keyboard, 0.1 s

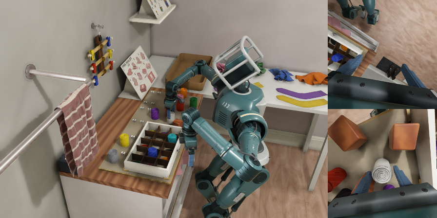R 51 1138 1704, 0 100 0, -40 0 -92, 61. L 114 919 1055, 1 100 1, 9 1 -100, 110. Base. Camera 1210, 0 54 84, 100 0 0

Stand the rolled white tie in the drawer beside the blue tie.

R> r1 x20
